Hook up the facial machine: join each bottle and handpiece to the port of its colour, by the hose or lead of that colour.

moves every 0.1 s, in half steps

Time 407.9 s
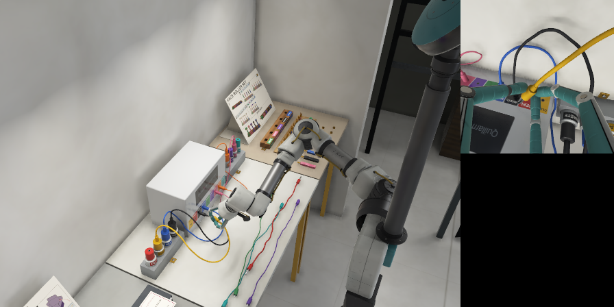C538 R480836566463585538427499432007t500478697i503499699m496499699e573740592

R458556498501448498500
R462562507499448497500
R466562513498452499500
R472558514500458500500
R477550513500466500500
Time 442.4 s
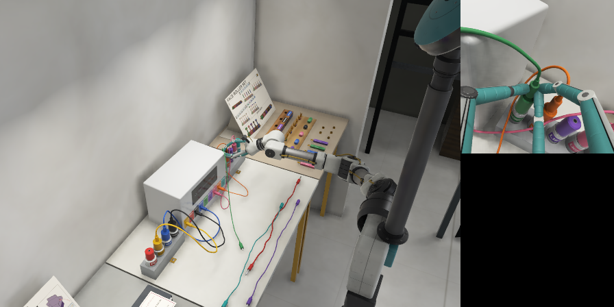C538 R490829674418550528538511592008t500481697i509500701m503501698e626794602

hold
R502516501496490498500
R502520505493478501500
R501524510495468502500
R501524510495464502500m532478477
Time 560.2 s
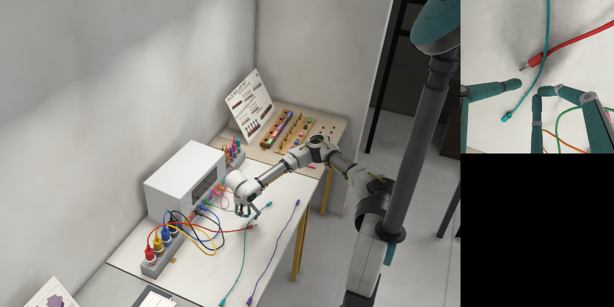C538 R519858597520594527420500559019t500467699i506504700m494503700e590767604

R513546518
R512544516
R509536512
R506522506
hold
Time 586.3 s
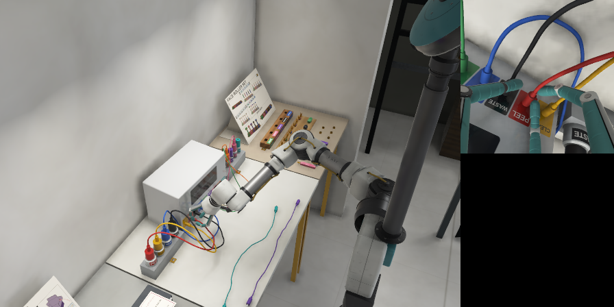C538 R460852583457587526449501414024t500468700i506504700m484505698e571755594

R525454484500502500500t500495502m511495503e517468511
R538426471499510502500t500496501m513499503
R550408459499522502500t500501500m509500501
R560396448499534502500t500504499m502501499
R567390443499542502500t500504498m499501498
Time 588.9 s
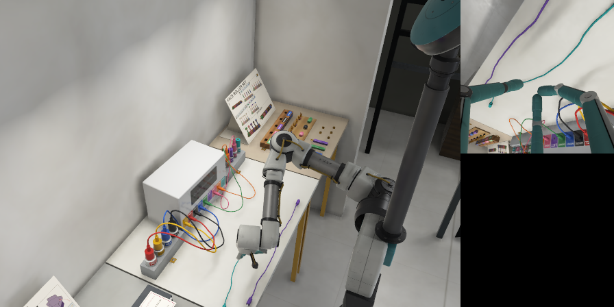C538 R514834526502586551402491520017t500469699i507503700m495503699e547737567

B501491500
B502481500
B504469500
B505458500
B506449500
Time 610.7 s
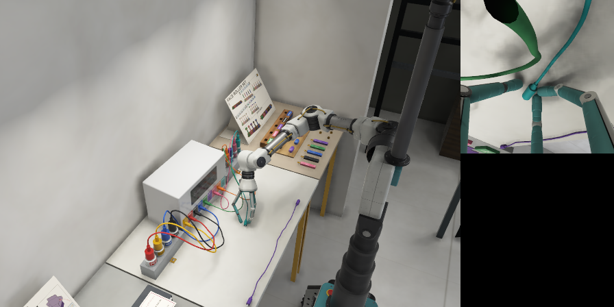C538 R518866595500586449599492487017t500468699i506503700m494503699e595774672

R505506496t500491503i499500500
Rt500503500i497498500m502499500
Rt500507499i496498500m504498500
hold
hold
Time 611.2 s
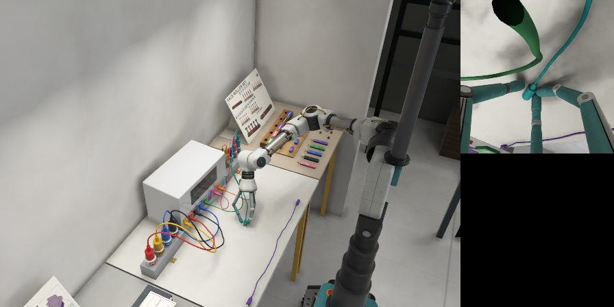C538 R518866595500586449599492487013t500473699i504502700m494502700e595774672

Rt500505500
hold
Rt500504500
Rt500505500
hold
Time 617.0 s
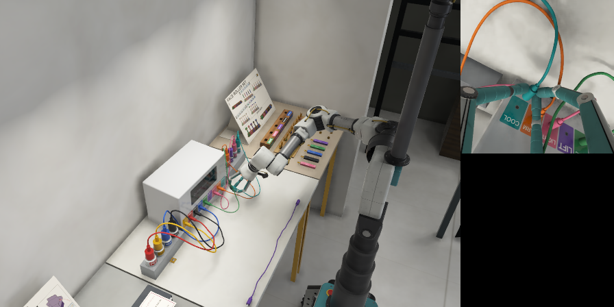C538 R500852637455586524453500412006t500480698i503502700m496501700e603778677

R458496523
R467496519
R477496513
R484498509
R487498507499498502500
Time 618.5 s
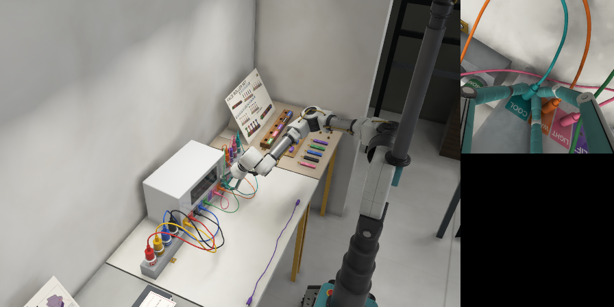C538 R491853641460586532454511412005t500480697i503501700m497500699e594775671

R487496507495498504500
R493496510481498515500m539479475
R501496507478500515500
R505496503
R505498498
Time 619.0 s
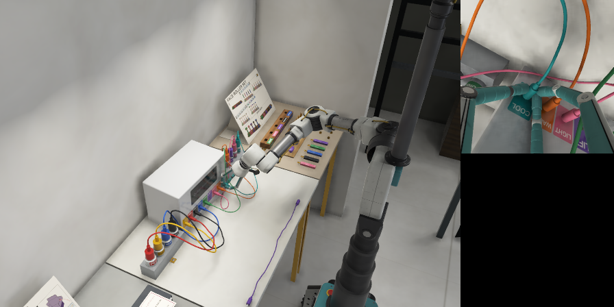C538 R492852642455586525453501412005t500480697i504501700m498501699e598776674

R502498496498498504500
R502498496
hold
hold
R501498498500500500500t500498499i489494494m508496496
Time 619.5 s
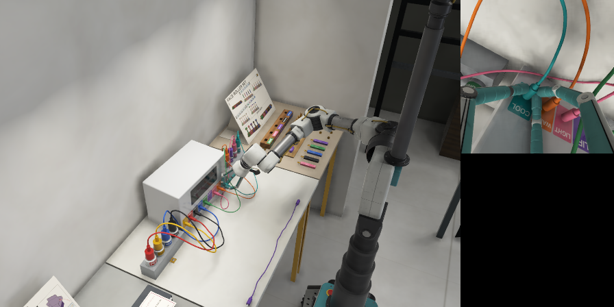C538 R492852642454586524454500411005t500480697i504501700m497501699e599776675

Rt500488500i502502500m497503501
R501498498t500488500
Rt500486500
Rt500496502m500501500
Rt500501502
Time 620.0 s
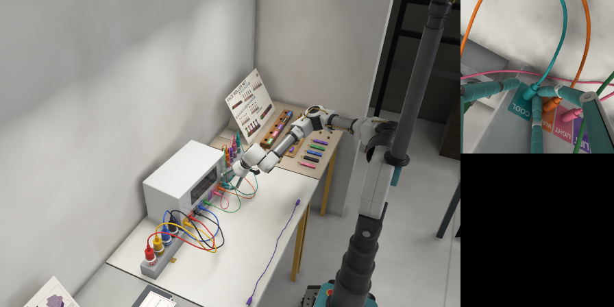C538 R492852642454586524454500411020t500465698i506504700m494503700e600776675

hold
hold
hold
R513476489
R526452482500502500500
R544422474500512500500t500499501
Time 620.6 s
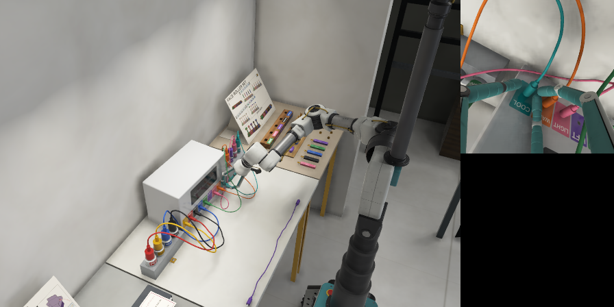C538 R494848641455586524453500412018t500467699i506504700m494503700e600776676

R558406468499526502500
R574396465499542502500e492464502
R588396463499556502500e484466496
R604412463499566502500e481476490
R620432463499570502500e481476490
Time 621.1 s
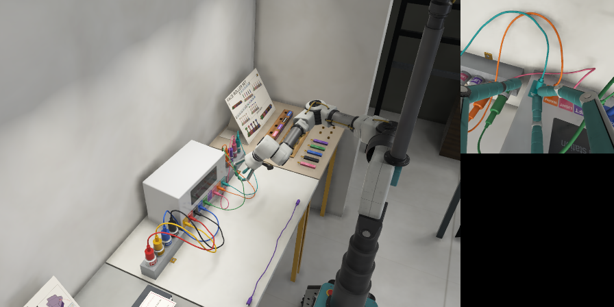C538 R510830635463585536428498431019t500466700i506504700m494503700e599769677

R633460465501570503500e481460492
R641480467501570503500e483438498
R644496469501570503500e483424498
R646504470499570502500e481418492
R646510470499570502500e480410487
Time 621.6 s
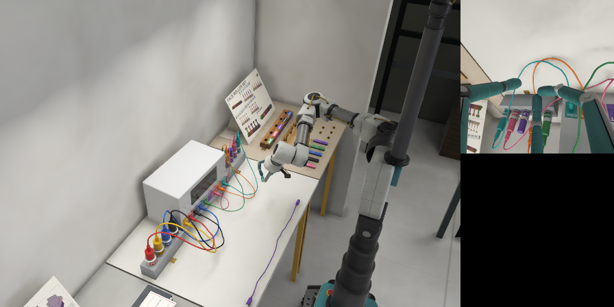C538 R539827630480585549405495471019t500466700i506504700m494503700e595759675

R645516471499570502500e479410484
R637534474499574502500e478418477
R626554477497576501500e476428469
R604582479497578501500e473462470
R584604484496576503500e479514480
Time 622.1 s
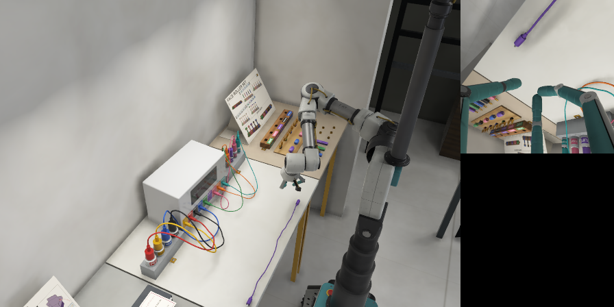C538 R565837625504585552402492520019t500466700i506504700m494503700e590744670

R560612489498568504500
R545608492498558504500
R532592495499546502500
R523572494499536502500
R514546494499522502500
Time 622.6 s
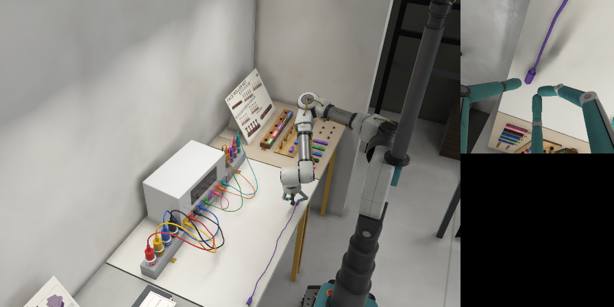C538 R574856624521586547416491553019t500466700i506504700m494503700e588755668

R506522497499512502500
hold
hold
hold
R504508502500492500500
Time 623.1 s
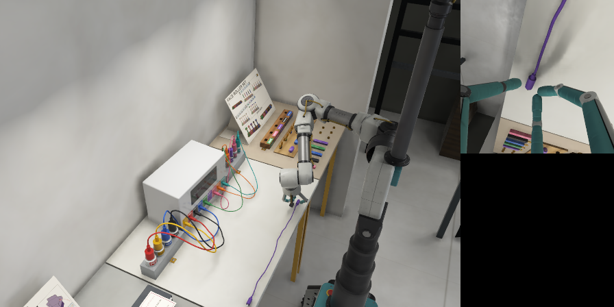C538 R574858624522586546417491556019t500466700i506504700m494503700e588757669

R508520507500486500500
R514532512500478500500
R515538515500476500500
R512538511500480500500
R508534507500486500500
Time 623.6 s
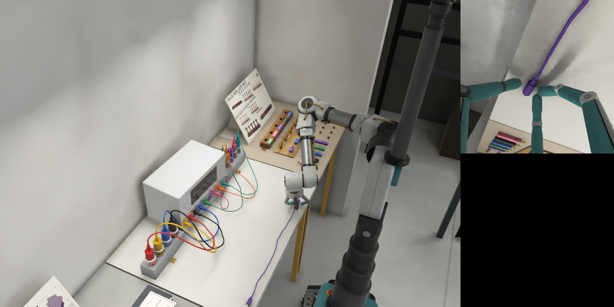C538 R576865627516586548411491544019t500466700i506504700m494503700e590760670

R505524503
hold
hold
hold
Ri499499499
R500506500t500498501
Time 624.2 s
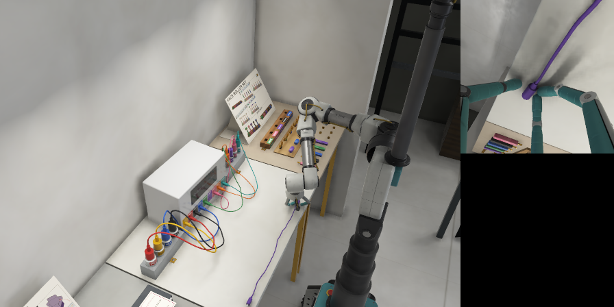C538 R576866627515586548410492542018t500467699i506503699m494503700e590762670

Rt500502501i497498500m503498500
Rt500504500m504498499
Ri497498500
Rt500505500m503499499
hold
hold
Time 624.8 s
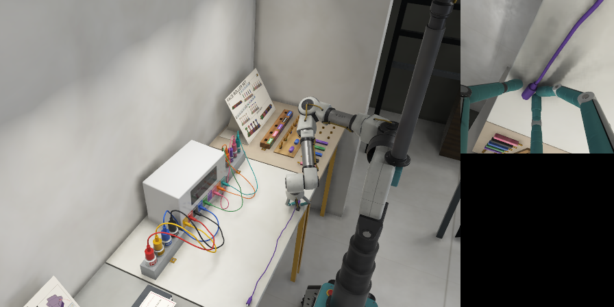C538 R577866627515586548410493542015t500469699i505502700m494502700e590762670

R497504501
R497502501
hold
Rt500504500
Rt500504500m502500499
Rt500504500
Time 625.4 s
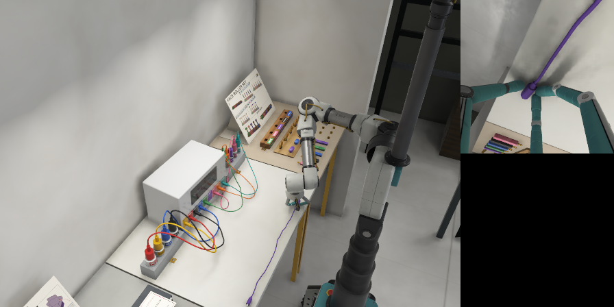C538 R576866627515586548410492542013t500472699i505501700m494502700e590762670

Rt500504500
Rt500504501m502501500
Rt500504501
Rt500505500
Rt500506499
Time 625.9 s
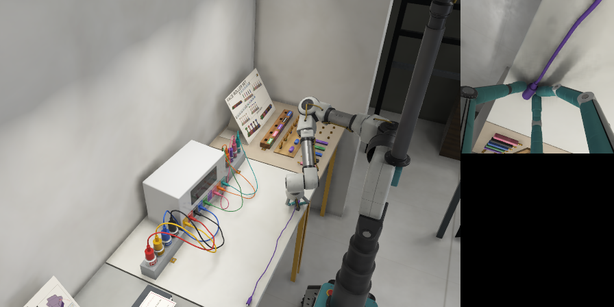C538 R576866627515586548410492542011t500476700i504502700m494503700e590762670

Rt500506499
R498496499t500507498i490495496m511495496
R498486499t500519494i476486487m525486487
R493464505t500530488i463478476m538479476e506470510
R485444510500504504500t500523492i469482482m531483482e515454522
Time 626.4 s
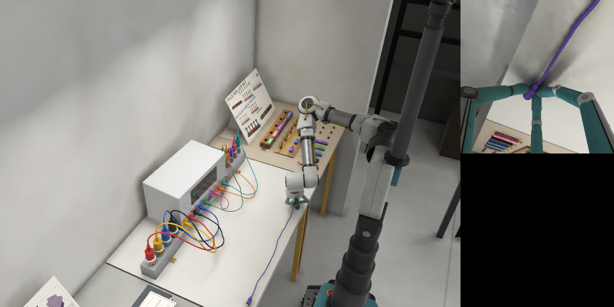C538 R576864628514586548410491542005t500480698i503502699m496501699e590761670

R475430521494510515500t500520493i471483484m529485484e535442537
R467424528488516523500e562446558
R456416540483522532500e585440573
R446410550480526537500
R441410555481526540500
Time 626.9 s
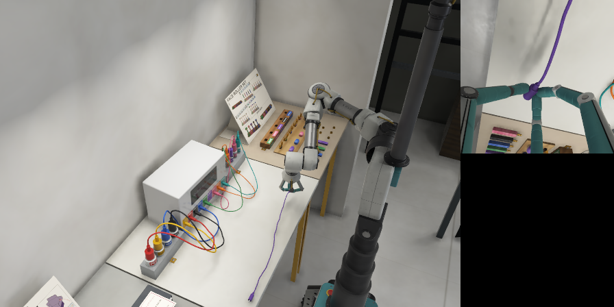C538 R567849634504592538419481555006t500480698i503502699m496501699e601750681

R442412557480528541500
R446420557480528541500
R450426559478528540500
R452434563478526540500e619490548
R455440567480526541500
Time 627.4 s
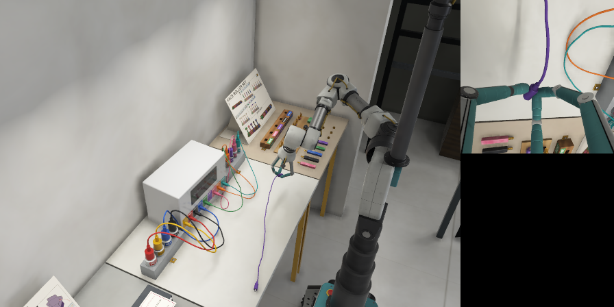C538 R555834646484595525437470572006t500480698i503502699m496501699e624744693

R459444571480528541500
R461450572480528541500
R458454573480528541500
R454458573480528541500
R447460574480528541500
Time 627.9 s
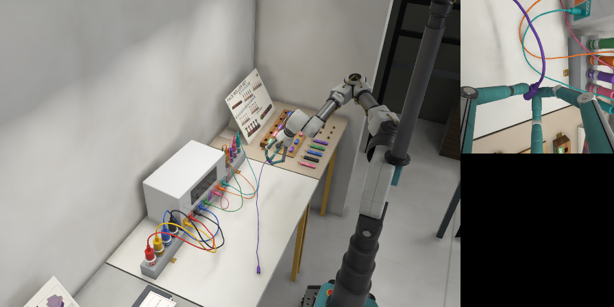C538 R545825660462591517462468587006t500480698i503502699m496501699e645747698

R443464572480526541500
R437466571480526541500e563518505
R432470570480526541500
R428472570479528543500
R425474567477528542500
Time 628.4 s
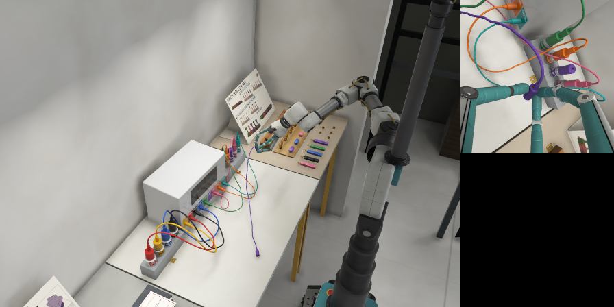C538 R530818674441579514487474596006t500480698i503502699m496501699e656751700

R424478566477528542500
R423482563480528541500
R423488558480528541500t500523492i467481481m532482481
R424494552480526541500t500526490i464479477m536480478e488538498
R430500542481524540500t500525491i466480479m534481479e486544497
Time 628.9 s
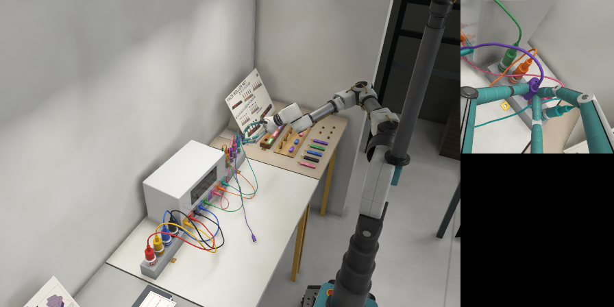C538 R513815687424563516512488599005t500481698i503502699m496501699e656757699

R436504534484522534500t500521493i469482482m531483483e482552495
R448506524487518529500t500519494i471483484m529484484e486562492
R458506518489514524500e489560492
R474504511e495546493
hold
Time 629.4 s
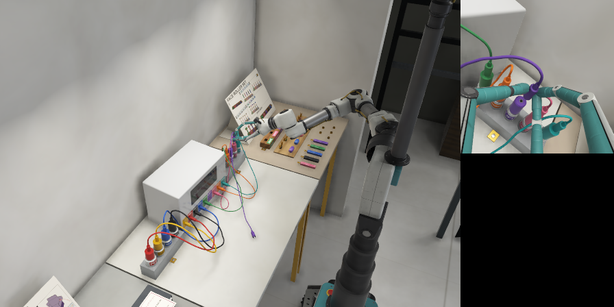C538 R504816692416551520523500597006t500480698i503502699m496501699e652767698

hold
hold
hold
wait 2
R499510493501500498500e499516497
R499524490503500495500e494526494
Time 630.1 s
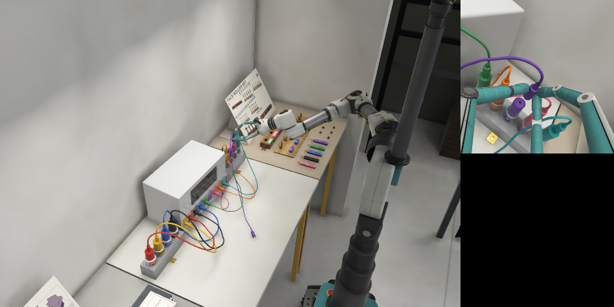C538 R503816692416550520523500597006t500480698i503502699m496501699e652769698

R496538491e491540491
R496540495e494544490
R491532500e494542490
R486522504e491534491
R484512505e489526492
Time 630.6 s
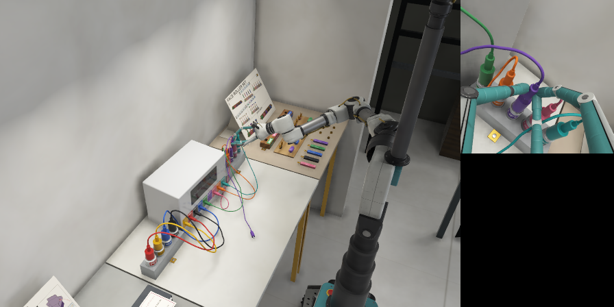C538 R502823692417552521523498597006t500480698i503502699m496501699e650777696

R483506507t500520493e486520492
R487504502e491514495
R495502502e493510496
R500506500
R502506496
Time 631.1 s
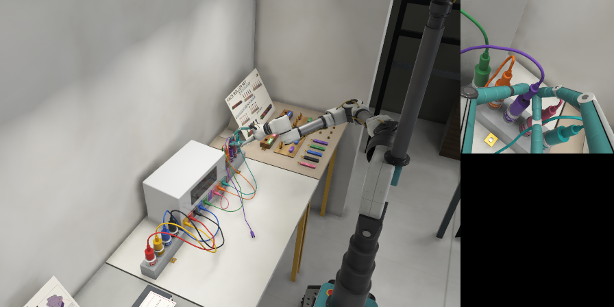C538 R499825693417552521523498597006t500481698i503502699m496501699e648780695

R500508496
R500510496500502500500e501518494
R500512496501506498500e496526491
R501514494501512498500e493534487
R501514494500514500500e491536486
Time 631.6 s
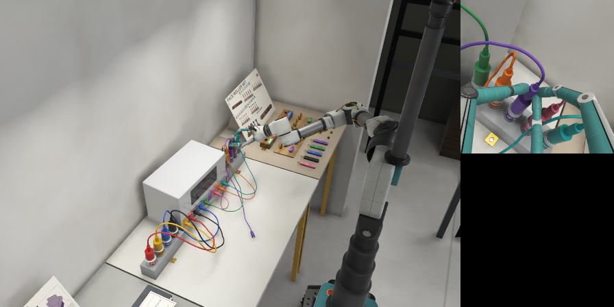C538 R499827693418552523525498597006t500481698i503502700m496502699e648783694

R502516496500514500500t500523492i467481480m532482481e494536486
R501514498500510500500t500526490i463479477m536480478
Rt500529489i460477474m539478475
hold
R503510499501502498500
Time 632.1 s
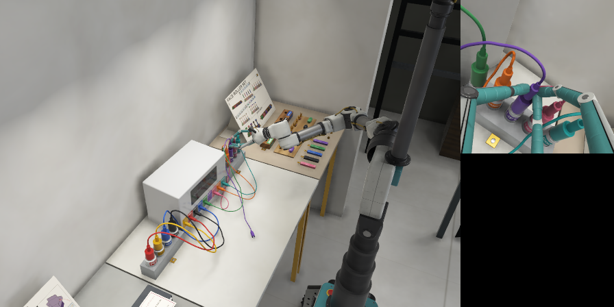C538 R499827693419551528531498595005t500481697i504502700m497502699e647788692

hold
hold
hold
R501514503501494498500
R500518504501488498500
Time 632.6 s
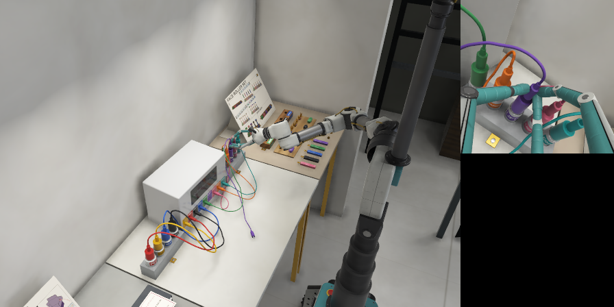C538 R499828693419551528531498595005t500481697i504502700m497502699e647788692

R501522507499478497500
R501524510500472496500
R501524510500470496500
R500520509501474498500
R504522502501496498500
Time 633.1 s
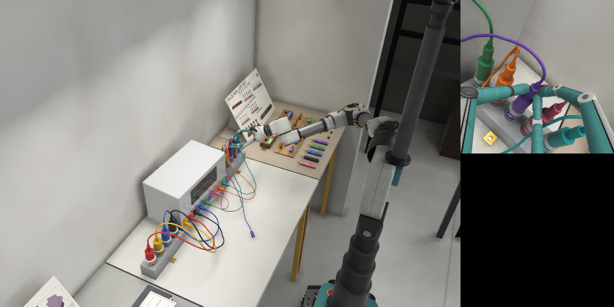C538 R499829693415551514515498599005t500481697i504502700m498502699e650784694

R502522496499518497500
R502522492499534497500
R502520492500536496500e478558474
R503508495502518496500
R503498499502498496500
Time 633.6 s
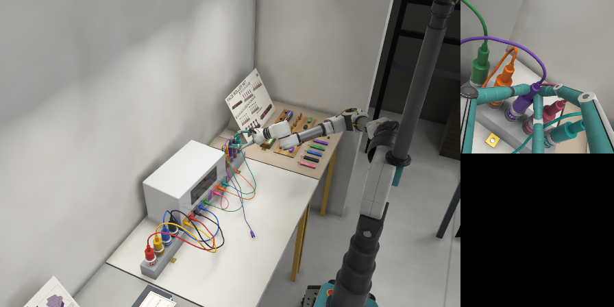C538 R499829693418551525529498596005t500482697i505503700m499502699e648790691

R503494504501488498500
R503496504501490498500
hold
hold
hold
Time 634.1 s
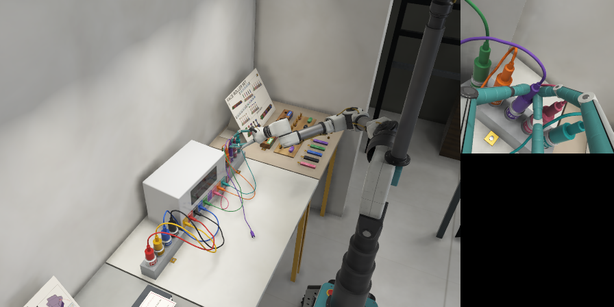C538 R499829693417552521523498597005t500482697i504503700m498502699e649789692

Rt500498499i490494495m506496497
Rt500488500i501500500m497501501
hold
Rt500488500m499502500
R500496496t500493501
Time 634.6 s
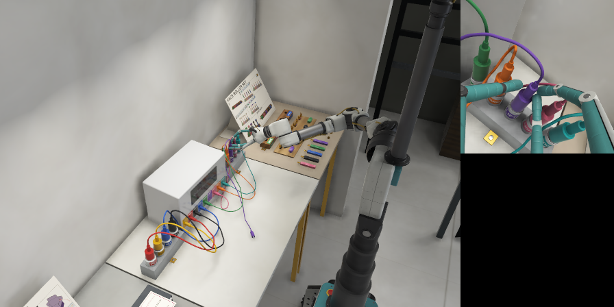C538 R499829694417552521524498597018t500467697i506503700m494503700e649789692

Rt500498502
hold
hold
Rt500500501
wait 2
R525488491
R551480485
R582470478504496497500
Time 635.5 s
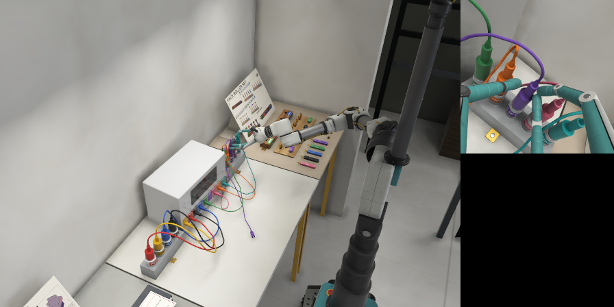C538 R502828693417552521524498597018t500466699i506503700m494503700e652788692

R597464473510490494500
R591464470529470484500
R576468468547450471500
R557472465563434463500e532412522
R545476458570426458500e513420518
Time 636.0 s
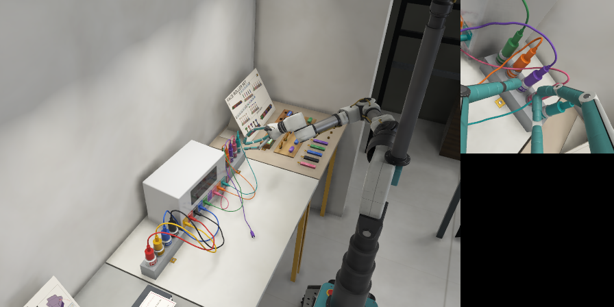C538 R518822687420558516501475597018t500466699i506503700m494503700e665776697

R537480445571422461500e500434513
R531482430568416462500
R522484417566414465500
R517486405564410466500
R512488402562408470500
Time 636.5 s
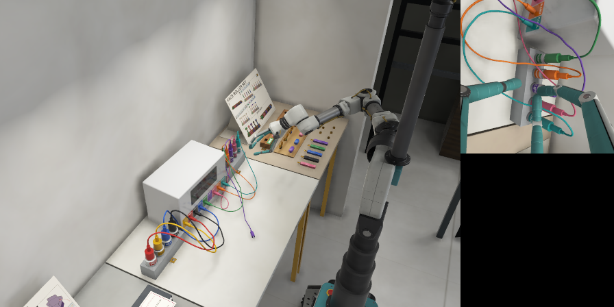C538 R525820674431572504445443561018t500466699i506503700m494503700e662766699

R509488407558404472500
R507488411556402476500e446464503
R506490412553400478500
R504496413549398481500
R503500415545396484500
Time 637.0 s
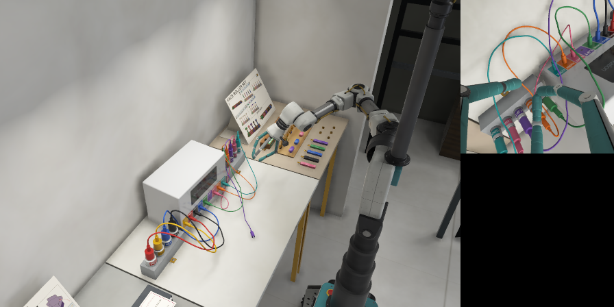C538 R527819655445583493418444490018t500466699i506503700m494503700e650760699

R500506416542394486500
R497510417540392490500
R496516418536390492500e428478486
R494522419530390496500
R490526422527390496500
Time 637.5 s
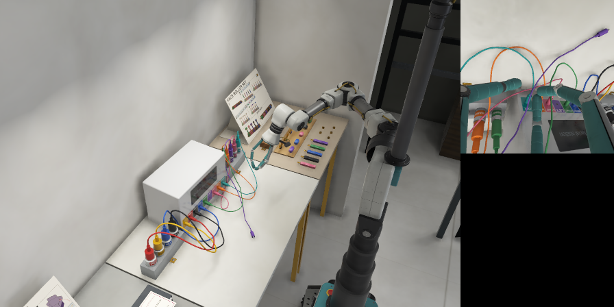C538 R528823639461590481447461424018t500466699i506503700m494503700e636756697

R490530422523388499500
R487534423520386502500
R487538423515386506500e425504471
R487538423511386508500e427512467
R487538423509386509500e426512465
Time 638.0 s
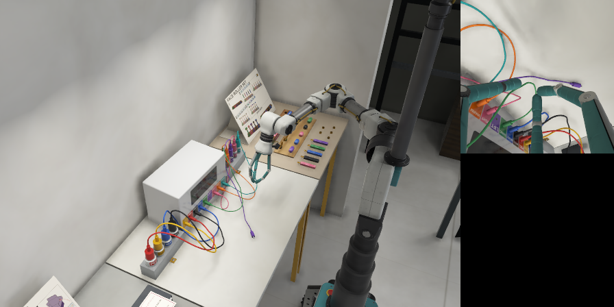C538 R526830623480593470517473405018t500466699i506503700m494503700e620756691

R488538421503386511500
R487540423500386513500
R487540423494388515500
R488540421491388518500
R487542418487388520500e429546441
